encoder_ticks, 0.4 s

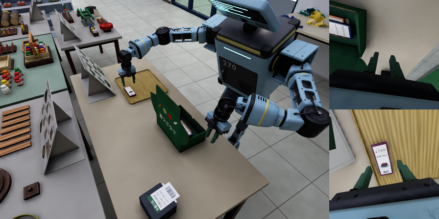R joints 97 60 -87 61 88 -78 -79, 541 -544 82, 0 0 -100, -99 15 0, 66. L joints 100 45 -82 109 70 -84 56, 521 195 163, 25 -4 -97, 14 99 0, 30. Torso joints 445. Base. Camera 1051 527 888, -45 -58 -68, -79 62 -1
3154,2726,1064,2747,3047,1157,1146,66,3190,2554,1119,3286,2845,1088,2680,30,445,0,0,2048

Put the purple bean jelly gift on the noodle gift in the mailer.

3142,2716,1064,2736,3044,1169,1146,66,3189,2554,1119,3285,2845,1088,2680,30,445,0,0,2048
